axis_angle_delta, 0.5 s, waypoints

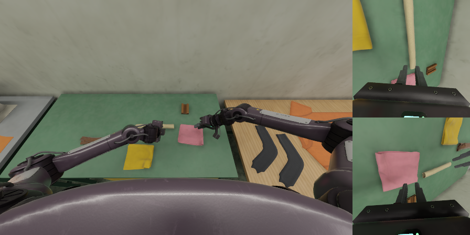R 489 -136 994, 20 55 -81, -4 83 56, 20. L 470 95 1001, 56 -11 -82, 80 -16 57, 20. Base. Head 0 56. Camera 126 0 1643, 56 0 -83, 0 -100 0

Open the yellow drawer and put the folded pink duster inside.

right position: 0.9 -0.2 -0.3; rotation: -0.55 -0.34 0.76 13.4; gripper: 2.4
left position: 0.2 -0.2 -0.1; rotation: 0.69 0.72 -0.07 0.1
base: 0.0 0.0 0.0
